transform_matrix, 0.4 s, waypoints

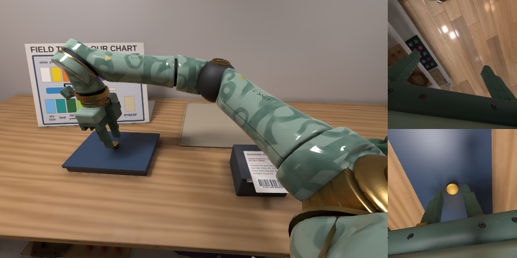R 631 -150 66, 1 -1 -100, 64 -77 2, 35. L 338 308 105, -2 0 -100, 0 100 0, 110. Base. Head -46 37. Camera 221 -62 368, 55 -57 -61, -72 -69 0
right matrix: 0.772 0.635 0.013 0.631 0.635 -0.772 -0.010 -0.150 0.004 0.016 -1.000 0.066; gripper: 0.035
left matrix: -1.000 -0.002 -0.023 0.338 -0.002 1.000 -0.001 0.308 0.023 -0.001 -1.000 0.105; gripper: 0.110
base: 0.000 0.000 0.000
head: -0.807 0.654

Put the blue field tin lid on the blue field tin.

right matrix: 0.773 0.634 0.007 0.596 0.634 -0.773 -0.007 -0.142 0.001 0.010 -1.000 0.121; gripper: 0.060
left matrix: -1.000 -0.002 -0.023 0.338 -0.002 1.000 -0.001 0.308 0.023 -0.001 -1.000 0.106
base: 0.000 0.000 0.001
